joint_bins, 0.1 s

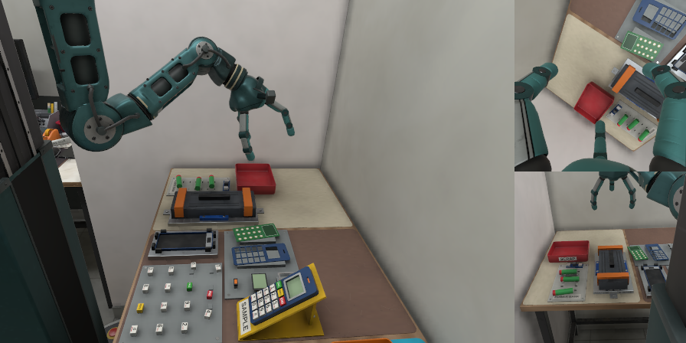R joints -33 -7 129 -34 -71 -147, 420 117 218, 34 -3 -94, -94 6 -35, 130, tips 0 -74 152, 64 37 153, -64 37 153. Torso joints 844. Base. Camera 280 -575 496, 17 87 -46, 99 -16 5

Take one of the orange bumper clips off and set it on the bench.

127 128 129 128 127 128 225 128 128 128 128 128 128 128 128 128 120 128 128 128
